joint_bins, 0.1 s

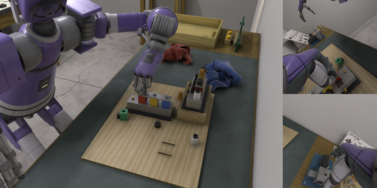R joints 35 93 38 117 93 -92 29, 416 -375 247, 0 0 -100, 100 0 0, 96, tips 15 -12 123, 21 106 124, 4 106 125, -13 107 122. L joints 108 64 -61 125 109 -72 -25, 398 130 99, -1 0 -100, -9 100 0, 12, tips 15 -33 124, 24 -59 124, 7 -60 125, -10 -43 55. Torso joints 327. Base. Camera 790 -485 603, -44 68 -58, 84 55 0

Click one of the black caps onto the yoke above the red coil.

128 128 128 128 128 128 128 255 128 128 128 128 128 128 128 128 128 128 128 128 129 128 129 128 129 127 129 0 128 128 128 128 128 128 128 128 128 128 128 128 128 128 128 128
